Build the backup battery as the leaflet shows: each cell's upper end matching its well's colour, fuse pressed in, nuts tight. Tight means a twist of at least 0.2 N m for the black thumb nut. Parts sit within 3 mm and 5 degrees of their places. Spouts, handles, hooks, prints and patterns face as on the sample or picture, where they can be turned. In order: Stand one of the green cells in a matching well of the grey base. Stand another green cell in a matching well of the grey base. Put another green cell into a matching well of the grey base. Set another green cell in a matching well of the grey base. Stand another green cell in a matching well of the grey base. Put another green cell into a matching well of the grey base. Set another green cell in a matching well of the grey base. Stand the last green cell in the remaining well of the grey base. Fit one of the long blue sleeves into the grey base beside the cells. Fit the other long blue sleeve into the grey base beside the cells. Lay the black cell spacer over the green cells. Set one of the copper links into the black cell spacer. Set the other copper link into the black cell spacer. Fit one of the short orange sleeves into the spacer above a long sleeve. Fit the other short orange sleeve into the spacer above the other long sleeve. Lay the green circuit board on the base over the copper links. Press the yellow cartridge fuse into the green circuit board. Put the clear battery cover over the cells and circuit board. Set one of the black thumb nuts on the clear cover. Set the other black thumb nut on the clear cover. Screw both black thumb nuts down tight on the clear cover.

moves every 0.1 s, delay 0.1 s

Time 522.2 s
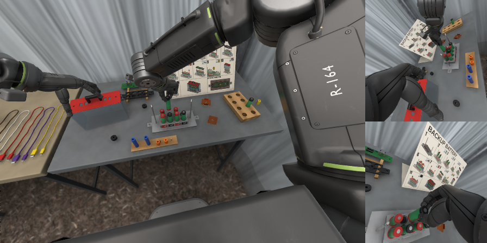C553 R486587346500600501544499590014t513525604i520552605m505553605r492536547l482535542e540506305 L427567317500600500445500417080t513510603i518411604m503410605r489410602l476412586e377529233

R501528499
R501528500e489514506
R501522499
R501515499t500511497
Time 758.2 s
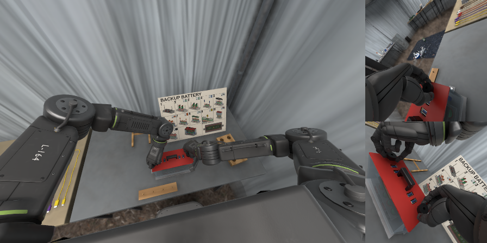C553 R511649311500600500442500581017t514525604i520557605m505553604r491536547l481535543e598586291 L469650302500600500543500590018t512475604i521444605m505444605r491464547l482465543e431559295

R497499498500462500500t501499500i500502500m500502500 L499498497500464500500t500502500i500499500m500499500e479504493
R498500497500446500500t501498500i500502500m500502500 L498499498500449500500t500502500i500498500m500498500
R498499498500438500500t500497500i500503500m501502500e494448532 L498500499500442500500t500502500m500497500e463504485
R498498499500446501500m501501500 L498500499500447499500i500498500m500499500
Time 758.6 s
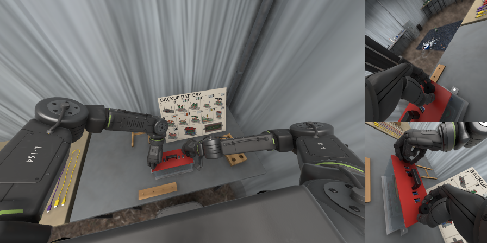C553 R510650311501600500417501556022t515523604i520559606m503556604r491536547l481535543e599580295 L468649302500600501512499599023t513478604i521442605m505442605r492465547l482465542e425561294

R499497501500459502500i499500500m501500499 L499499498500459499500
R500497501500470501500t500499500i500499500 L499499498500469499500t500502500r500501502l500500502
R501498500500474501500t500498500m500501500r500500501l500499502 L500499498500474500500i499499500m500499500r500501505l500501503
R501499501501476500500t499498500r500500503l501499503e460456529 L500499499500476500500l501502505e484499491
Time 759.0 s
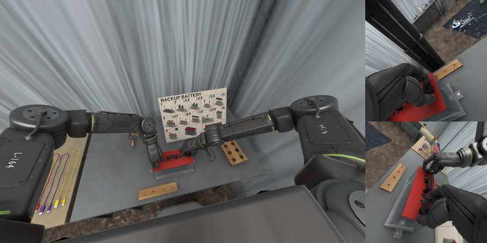C553 R510650310500600500400500505026t515521604i520561606m504557604r491536547l481535543e595564305 L469650302500600500460500592026t513480604i521440605m505441605r492465548l482465543e415562289

R501500504501473499500m501502501r500499503 L500500499500473500500t500501500l500501503
R500500502501463498500t499499500r500498505l501499504e494514501 L499500499500463499500r499500502l501502503
R499499497499451499500t499499500r500499504 L499499499501453499500m501500501l500501502e470494481
R499497496498442501500m500501501r500500503l500499503e485528502 L500499498501445499500r500500502l500501502
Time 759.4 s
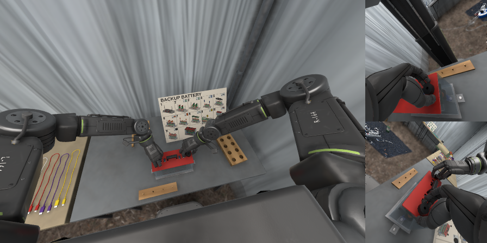C553 R510650312502600501404502473028t514519604i520560606m505559605r491535551l482534546e586557311 L469650302499600500433499574029t513481604i520440605m505440605r492466552l482467547e409561285

R499497496498439502500r500500502e472520508 L499499498500443499500r500500502e469494476
R499497498499443502500r500500502l500500501e465512511 L499499499500446499500l500500501e473498476
R499498498499449501500l501500501 L499499499500452499500r500500501e482495484
R499499498500455500500r500500501 L500499499501457499500r500500501e498479501
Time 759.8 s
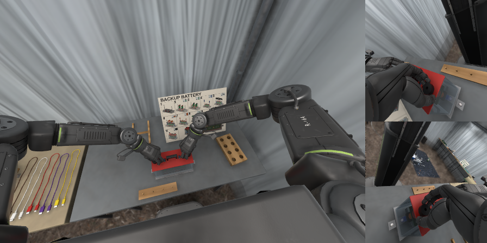C553 R510649311500600500441501420029t513518604i520560606m505560606r492534554l482533549e580564313 L468650302499600501402499520029t513481604i520440605m506440606r492466555l482468549e398558278

R500500499500464500500 L502498498500466499500
R501500499500472500500e474498507 L504497497499474498500
R501499500500478499500 L505498497499479498500
R500499499501480499500 L502499498500480499500
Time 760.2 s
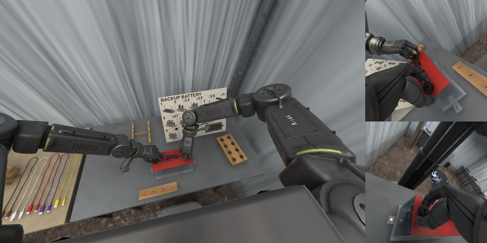C553 R510649311500600500482500402030t513518604i520560606m505560606r492534555l482533550e570565315 L468650302499600500402499478029t513481604i520439605m506440606r492466555l482468550e397553277

R499499498501480499500 L498499499501480500500
R500500498500480500500 L498499500501481500500
R500500499500473500500e474495504 L500500499501474500500
R501500499500459500500e459485506 L501500499501461500500
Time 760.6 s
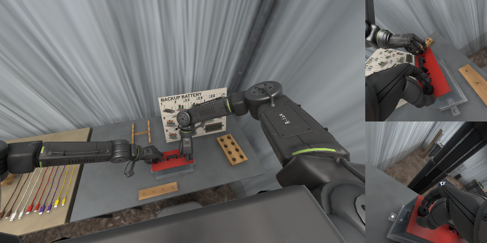C553 R510649311500600500505500400030t513518604i520560606m505560606r492534555l482533550e565564317 L469649302500600500410500457029t513481604i520439605m506440606r492466556l482468550e391566267

R501499500500447500500e452482505 L500500500501448500500
R500499499500439499500 L498499501501440500500
R500499499500448499500e462490500 L498498501502447499500
R501499499500466499500 L500498500502466499500
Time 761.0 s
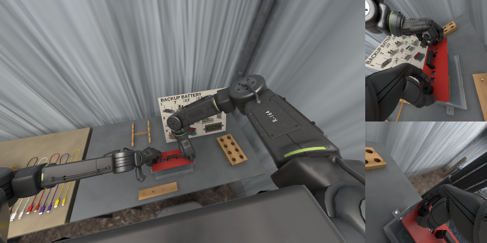C553 R510650311500600500556500417030t513518604i520560606m505560606r492534555l482533550e551560318 L469650301499600499442499419029t513481604i520439605m506440606r492466556l482468550e390582255

L501499500502484500500
hold
R501500500
hold
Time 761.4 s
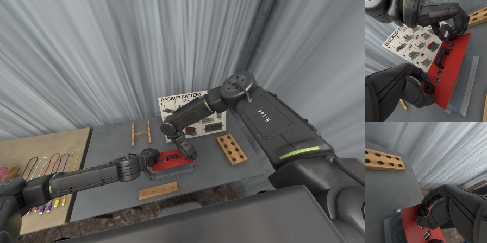C553 R510649311501600500578499437030t513518604i520560606m505560606r492534555l482533550e545558318 L468649302500600501469501405029t513481604i520439605m506440606r492466556l482468550e392588252

Rt499502500i500496500m500497500 Lt500498500i500503500m500504500
R501499498500502501500t499504500i500494500m500494500 L502500499499502500500t500495500i500505500m500506500
R502500497500507501500 L503500500499507500500i500505500
R502500498500524500500t500504501 L503500500499524500500t500496500i500504500
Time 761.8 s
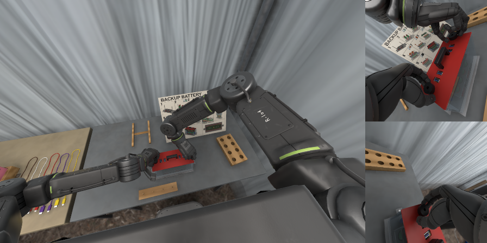C553 R510649311501600500577499437025t512520604i520557606m505557606r492534555l482533550e545558318 L468649302500600501468501405024t513479604i520442605m506443606r492466556l482468550e392588252

R502500498500543500500t501503499i500497499m500498499e527507500 L502500499499541500500t500496499i500502499m500503498
R501500499500557500500t501510497i499495498m500496498r500500498l500500499 L502500498500555500500t501490498i499504499m499505498r500500498l501499498
R502500499500561500500t502517495i498491497m500493497l500500498e543506498 L502499498500558499500t502485496i499507498m499508497
R502499500500555500500t503517495r500500498 L502498499500552499500t502484495m500509497r500500497
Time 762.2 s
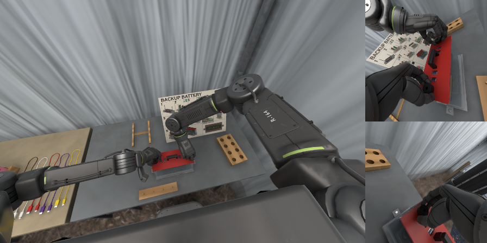C553 R510650311500600500547500412020t512521604i520554605m505553605r492534555l482533549e553560318 L469650302499600499435499424020t512477604i520444605m505445605r492466555l482467549e390580256

R502499499500547500500t504517495i499491498m500494498r500500498l501500498e534500497 L502498500500544499500i499507498l500500498
R502499499500541500500r500500498l501500498 L500498500501537500500i499506498r500500498e523450547
R503499498500541501500t505516495r500500498 L500498501501537501500i499505498r500500498l500500498e517477528
R503499498500546501500r500500498l500500498 L500498501501542501500r500500498l500499498
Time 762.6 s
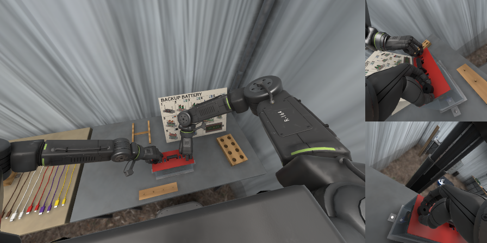C553 R510650310501600500491500400017t510523604i520553605m505552604r492534552l483533547e565560317 L469650301500600499404500471018t512477604i520446605m505446605r492466552l482467547e393563270

R503499498500552500500t506515496r500500498l500500498 L502498499500549499500t500487496m500507497r500500498
R502499499500557500500t508514497i499494498m500495498r500500498e545499486 L502498498499556498500t498486496i499509498m500508497r500500498l500499498
R502499499500560500500t509512497r500500498l500501498e544500484 L502498498498559498500t497487496r500500498
R503499498500557501500t509510498i499495499m500496499r500501498e539500484 L502498498499556499500r500499498l500499498
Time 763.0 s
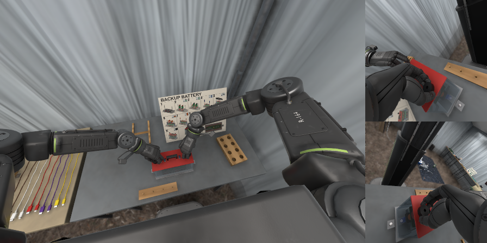C553 R510650311501600500439501421017t508523604i520553605m505552605r492534550l482533545e577560315 L469650302499600501402499522018t516475604i520444605m505445605r492466550l482466545e397565274

R503499497500552501500t507508499i499495499m500497499 L502498498499550499500
R502499498500545501500i498494498m500496498l500501499e502476502 L502498498499544500500
R501499495499536502500t505506499m500496498r500501499e496478504 L502498498499535500500e527499520
R500499494499527502500t504504499i499494499m500496499l500501500e513504493 L501498498500528501500t497486495r500499499
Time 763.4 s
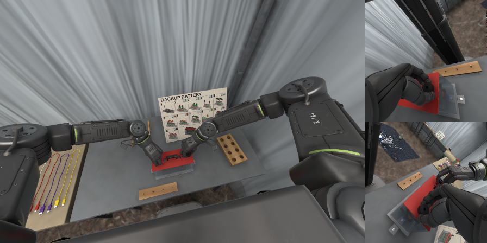C553 R510650311502600501404502471018t512524604i520555606m505554605r492535548l482534543e586556312 L469650302501600500431500573018t515475604i521444605m505445605r492466548l482465543e406568281

R500499494499522502500i499493498m500496499r499501500 L501498499500523501500
R501499495500521501500t504510497i499492498m500495498 L501498499500521501500t498488496i498507498m500507497
R502499496500521500500i499494498 L501498498500520500500t498487495i498508497m500509496r499499500e518496512
R502499497501522500500t505512497m500494497 L501498498500521500500e521492514
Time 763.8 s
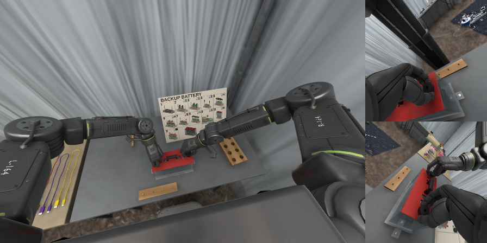C553 R510650310500600499400500500019t512522605i520553605m505553605r491536548l482535543e592561307 L469650302500600500456500590018t514475604i521444605m505445605r492465547l482465543e412567285

R501500496500533499500t505513497i499493498m500493497 L501498498500532500500e529486518
R501500496501547499500t505515496i499491497m500491496r500501499 L501498498501546501500e542481523
R502499497501559500500t506516495 L501498499501556501500e545482521
R502499498502562501500t507516495i499491497m500490496 L501497499500559501500
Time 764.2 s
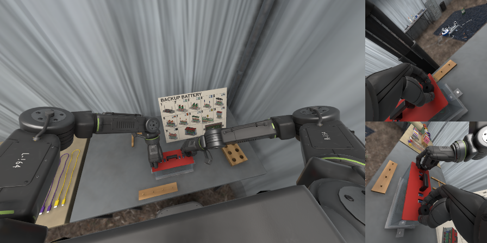C553 R510650310501600499406502534018t511523604i520554605m505554605r491536548l482535543e599574298 L469650301501600500489500599018t513475603i520444605m506445605r491464547l482465543e420563290

R501498497502548501500i499489497 L501497499500544501500
Rt505514496 L501498499500525501500
hold
hold
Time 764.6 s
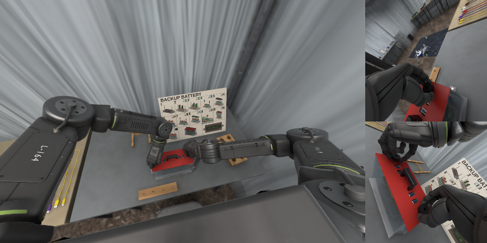C553 R510650311500600500439500579018t514524604i521555606m506554605r491537547l482535543e598587291 L469650302500600500540500592018t513475603i520444605m506445605r491464547l482465543e431560295

R500499497500501500500t503513496i497488496 L501498499500501500500
Rt503512497i497489497
Rt502511497m499491496
hold
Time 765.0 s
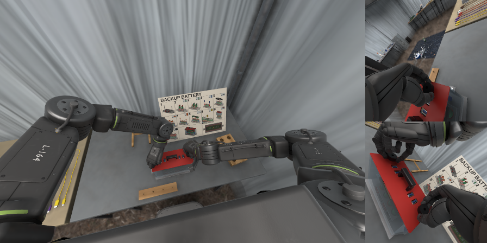C553 R510650311500600500442500581018t514524604i520555606m506554605r491537547l482535543e598587291 L469650302500600500543500590018t513475603i520444605m506445605r491464547l482465543e431560295

R500499497500499500500t501506498i499494498m500495498 L500498498t499493498i499505499m500505498
R499499498501497500500t500501500i500499500m501500500 L499498498501498500500t500499500i500501500m500501500e501497501
R499499498501486500500t500499500i500501500m501501500 L499498498501487500500t500501500i500499500m500499500
R499500498500467500500t500499500i500502500m500501500e507475512 L499498498501469500500t500501500i500498500m500499500
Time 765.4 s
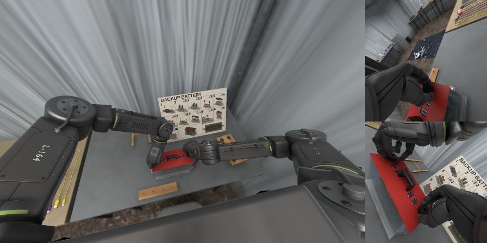C553 R510650311500600500441500581019t514523604i520556606m505554605r491537547l482535543e598587291 L469650302500600500543500590019t512476604i520444605m506444605r491464547l482465543e431560295

R499500498500450499500t500498500i500502500m500502500 L499499498501453500500t500502500i500498500m500498500
R498500498500440500500t500497500i500502500m500502500 L498500498500443500500t500502500i500497500m500497500e463506486
R499498499500443501500t500497500i500503500m500503500 L498500498500444500500i500499500
R499497500500454501500i500504499m500502499 L499499498500454499500t501501500
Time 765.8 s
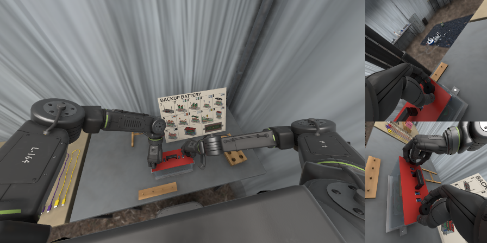C553 R510650310501600500410501544025t513521604i520558606m505558605r491537547l482535543e599577296 L468650302500600501500499600024t512479604i521441605m506442606r491464547l482465543e423561293

R500497501500465501500e470448536 L499499498500465499500m500499500r500500501l500500501
R500498501500472500500t500499500r500498502l500500501 L500499498500472499500t500502500r500501504l501503503
R501499502501475500500i500499500r500499503l500498504e461456529 L500499499500474499500i500499500r500501503l500501503e483499491
R501500503501471499500m500500501r500498505l500499503 L500499499500470499500t500502501r501502503l500501502
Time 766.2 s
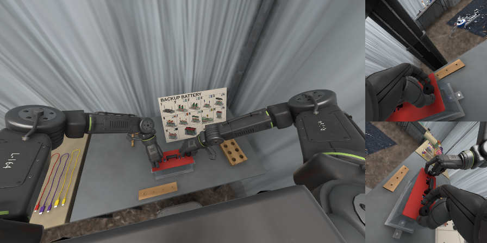C553 R510650310500600500400500498029t513519604i520562605m505560604r491536547l482535543e592561308 L468650302500600501455499589026t513480604i520441605m506440606r491465549l482466544e414561288

R501500502501460499500t499499500r500500504 L499499499500461499500r500502503l500500504
R499498498500449500500r500500502l501499503 L500500498500452500500e471496481
R499497496498441501500r500500502 L500500498500445500500i499500500r500500502l501501503
R499497496498439501500 L500499499500443499500r500500502l500500501e468498474
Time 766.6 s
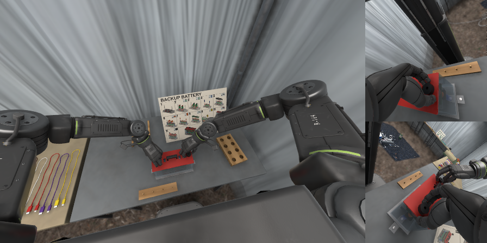C553 R510650312502600502409503458030t513519604i520561605m505560605r491535552l482533547e587560310 L468650302499600501422499563029t513482605i521440605m506440606r491467553l482467548e406560283

R498498497499444501500r500500502l500500502 L499499499500447499500l500500501e471501474
R498499498499450501500 L499499499501452499500
R499499498500456500500r500500501 L500499499501458499500r500499501e499475503
R501499499500465500500r500499501e468497510 L502498498500467498500
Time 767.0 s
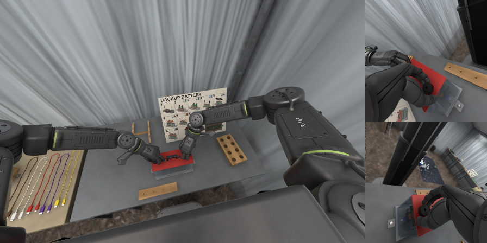C553 R510650311500600500454500411030t513518604i520561605m505560605r491535554l482533550e577566313 L468650302498600501400498506029t513482605i520440605m506440605r492467555l482467550e397559276

R501499500500473500500 L504498497499475497500
R501500500500479499500 L504498497499480498500
R500500499500481499500 L501499498500481499500
R499499498501481499500 L499499499501481500500
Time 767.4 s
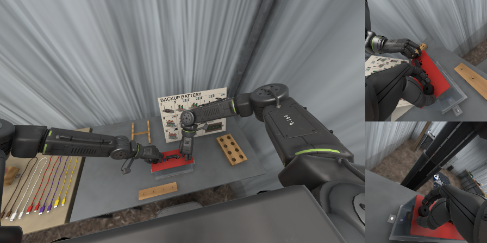C553 R510649311500600500488500401030t512518604i520561605m505560605r491534555l482533550e568565315 L469650301500600500404500473029t513482605i520440605m506440606r492466555l482467550e394557274

R500499498500481500500 L498499500501481500500
R501500499500476500500e477495504 L500500500501476500500
R501500499500462500500e463487506 L501500499500464501500
R500500499501449500500e448476507 L500500500501451501500
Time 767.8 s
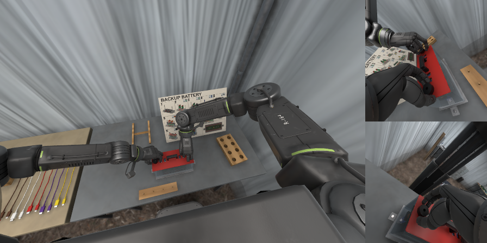C553 R510649311500600500511500401030t512518604i520561605m505560605r491534555l482533550e563565317 L469650302500600500412500452029t513482605i520440605m506440606r492466555l482467550e390569264

R500499499501440500500e446476504 L498499500501442500500
R501499500500445499500 L498498501502445499500
R501498500500463499500 L499498500502462499500
R501499500500481499500
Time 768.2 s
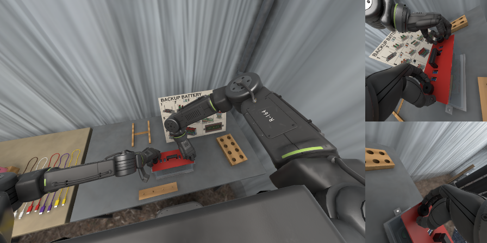C553 R510650311500600500566501425030t512518604i520561605m505560605r491534555l482533550e548558318 L469650302500600499453499412029t513482605i520440605m506440606r492466555l482467550e391585253

hold
hold
hold
R501500498500502500500t500501500i500498500m500498500 L502500499500502500500t500497500i500501500m500502500
